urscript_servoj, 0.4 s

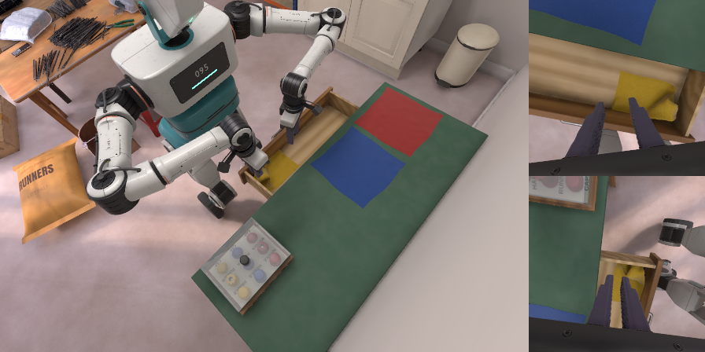R joints 102 30 -96 110 -79 80 -11, 398 -62 922, 0 11 -99, -100 0 0, 13. L joints 78 46 -85 123 -97 91 -83, 360 159 845, -1 -2 -100, 35 -94 1, 40. Torso joints 316. Base. Camera 758 -288 1702, -38 26 -89, 72 69 -10
servoj([1.7764, 0.5270, -1.6798, 1.9247, -1.3846, 1.4007, -0.1910]) # right
rq_move(229) # right
servoj([1.3697, 0.8051, -1.4785, 2.1523, -1.6992, 1.5902, -1.4431]) # left
rq_move(175) # left
set_torso([0.316])
set_base([0.000, 0.000, 0.0000])

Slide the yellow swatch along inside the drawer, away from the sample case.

servoj([1.7758, 0.5747, -1.6801, 1.9470, -1.3855, 1.4079, -0.2158]) # right
servoj([1.3477, 0.7692, -1.5228, 2.1595, -1.7569, 1.5761, -1.6616]) # left
